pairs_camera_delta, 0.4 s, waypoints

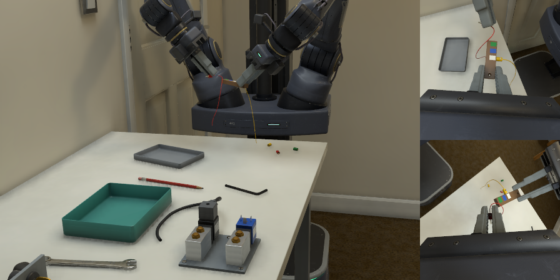R 2 -186 1561, 66 74 11, 46 -29 -84, 7. L 92 -157 1513, -60 59 55, 60 -13 79, 19. Camera 1249, -3 -96 -28

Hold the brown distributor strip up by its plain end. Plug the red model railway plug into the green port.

R: position x=+25 y=-5 z=+7 rotation rx=-6.7 ry=-17.5 rz=-2.1 grip=-7 | L: position x=-19 y=-10 z=-18 rotation rx=-0.1 ry=+1.1 rz=+2.3 grip=-19
